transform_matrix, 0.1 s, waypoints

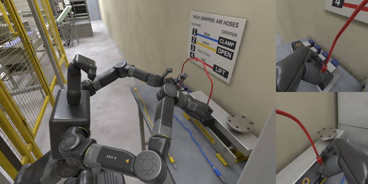R 694 -220 1003, 68 28 -68, 42 -91 4, 10, tips 16 29 124, 15 65 126, 7 44 65, -10 42 58, -22 41 53. L 719 90 939, 66 -29 -69, -43 -90 -3, 11, tips 15 -28 125, 15 -65 126, 7 -44 65, -10 -42 59, -22 -41 53. Base. Camera 265 -716 1498, 19 83 -53, 96 -26 -7
right matrix: 0.602 0.418 0.680 0.694 0.309 -0.908 0.284 -0.220 0.736 0.039 -0.676 1.003; gripper: 0.010; thumb: 0.016 0.029 0.124; index: 0.015 0.065 0.126; middle: 0.007 0.044 0.065; ring: -0.010 0.042 0.058; little: -0.022 0.041 0.053
left matrix: 0.617 -0.426 0.661 0.719 -0.315 -0.904 -0.288 0.090 0.721 -0.031 -0.693 0.939; gripper: 0.011; thumb: 0.015 -0.028 0.125; index: 0.015 -0.065 0.126; middle: 0.007 -0.044 0.065; ring: -0.010 -0.042 0.059; little: -0.022 -0.041 0.053
base: 0.000 0.000 0.000

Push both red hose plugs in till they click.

right matrix: 0.597 0.421 0.683 0.694 0.300 -0.907 0.297 -0.220 0.744 0.028 -0.668 1.004; gripper: 0.011; thumb: 0.016 0.028 0.124; middle: 0.006 0.044 0.071; ring: -0.010 0.041 0.063; little: -0.021 0.040 0.057
left matrix: 0.617 -0.426 0.662 0.719 -0.315 -0.904 -0.288 0.090 0.721 -0.030 -0.692 0.940; gripper: 0.013; middle: 0.007 -0.044 0.069; ring: -0.010 -0.042 0.063; little: -0.021 -0.040 0.057
